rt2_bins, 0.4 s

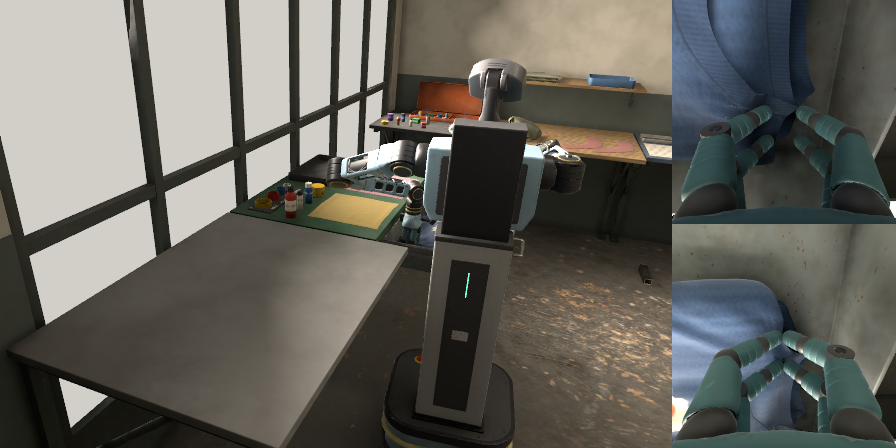R 298 26 641, 1 0 -100, -99 12 -1, 0, tips 19 -9 129, 19 6 128, -19 7 128, -19 -8 129. L 316 220 641, 0 0 -100, -99 12 0, 24, tips 19 20 131, 19 -20 131, -19 -20 131, -19 20 131. Base. Camera -1498 42 1512, 88 23 -40, 27 -96 3

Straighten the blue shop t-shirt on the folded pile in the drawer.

0 130 128 139 129 129 128 255 128 136 122 128 118 118 128 118 118 128 138 118 130 128 139 128 128 128 177 128 131 128 128 126 128 128 125 128 128 131 128 128 128 128
